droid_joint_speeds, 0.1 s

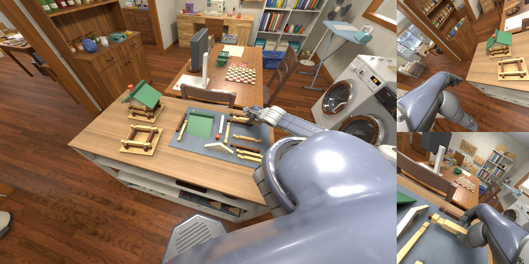R joints 104 78 -108 100 33 -38 71, 429 -535 104, 27 1 -96, 71 -68 19, 11, tips 15 33 124, 24 60 125, 6 59 125, -10 42 56, -22 41 51. L joints 61 94 -41 97 78 -107 30, 465 305 428, 0 0 -100, -100 0 0, 96, tips 15 12 123, 21 -106 124, 4 -106 125, -13 -107 122, -28 -104 102. Torso joints 630. Base. Head -28 51. Camera 99 -37 646, 55 -30 -78, -47 -88 0

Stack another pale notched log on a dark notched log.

[-0.03, 0.22, -0.05, 0.41, 0.22, 0.07, -0.19, 1.00, 0.000, 0.000, 0.000, 0.000, 0.000, 0.000, 0.000, 0.000, 0.000, 0.000, 0.000, 0.000, 0.000, 0.000, 0.000, 0.01, -0.02, -0.01, 0.02, -0.01, 0.01, 0.00, 0.00, 0.000, 0.000, 0.000, 0.000, 0.000, 0.000, 0.000, 0.000, 0.000, 0.000, 0.000, 0.000, 0.000, 0.000, 0.000, 0.006, 0.000, 0.000, 0.00, 0.00, 0.00]
